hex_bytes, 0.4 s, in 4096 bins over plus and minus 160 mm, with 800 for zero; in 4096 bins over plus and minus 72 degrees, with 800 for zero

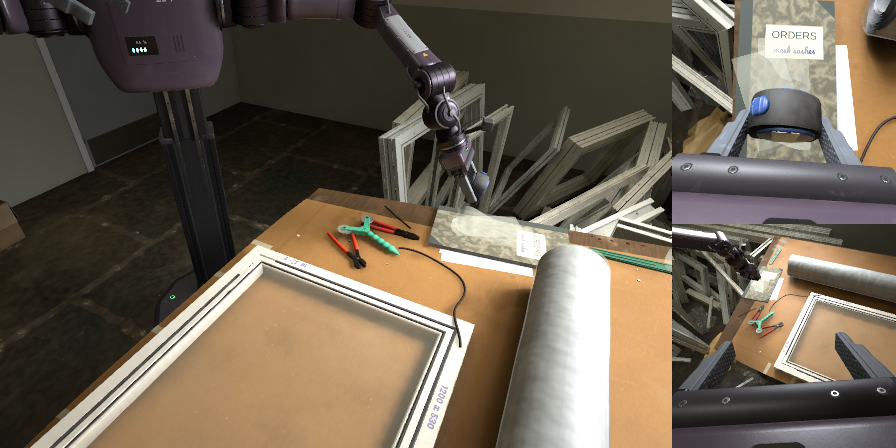R -364 95 718, 82 57 -2, -2 -1 -100, 110. L 343 522 880, 48 85 -21, -40 0 -92, 71. Camera 649, 0 58 81, 100 0 0

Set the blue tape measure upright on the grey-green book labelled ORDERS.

8008008008008008000009B27C7A6B80195A7FB70C
